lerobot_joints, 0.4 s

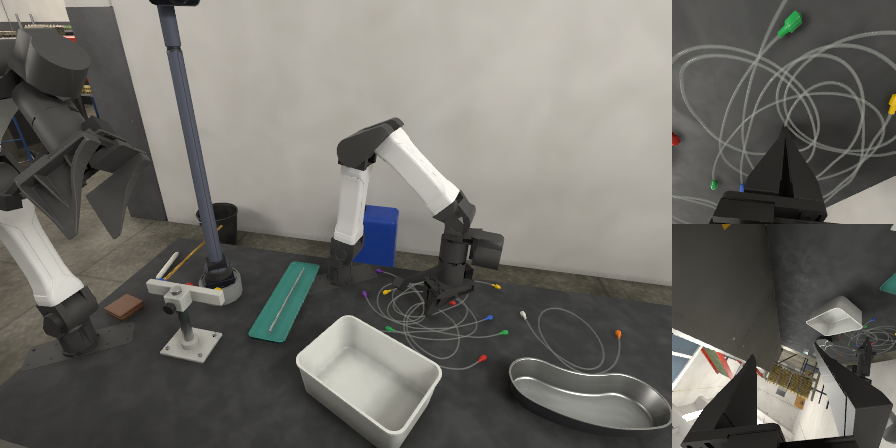R joints 48 -14 67 80 103 -32, 283 -144 368, 64 38 -67, -77 39 -52, 75. L joints -40 5 124 48 89 43, 273 432 13, 4 0 -100, -99 12 -4, 0. Camera 777 -7 602, -81 33 -49, 38 92 0
{"right_j1.pos": 47.8, "right_j2.pos": -13.5, "right_j3.pos": 66.9, "right_j4.pos": 79.6, "right_j5.pos": 102.6, "right_j6.pos": -32.2, "right_grip.pos": 100, "left_j1.pos": -39.8, "left_j2.pos": 5.3, "left_j3.pos": 124.4, "left_j4.pos": 48.2, "left_j5.pos": 88.6, "left_j6.pos": 43.4, "left_grip.pos": 0}

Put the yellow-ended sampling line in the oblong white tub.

{"right_j1.pos": 48.0, "right_j2.pos": -13.5, "right_j3.pos": 66.9, "right_j4.pos": 79.6, "right_j5.pos": 102.8, "right_j6.pos": -32.2, "right_grip.pos": 15, "left_j1.pos": -39.8, "left_j2.pos": 5.1, "left_j3.pos": 123.8, "left_j4.pos": 48.9, "left_j5.pos": 88.6, "left_j6.pos": 43.7, "left_grip.pos": 0}
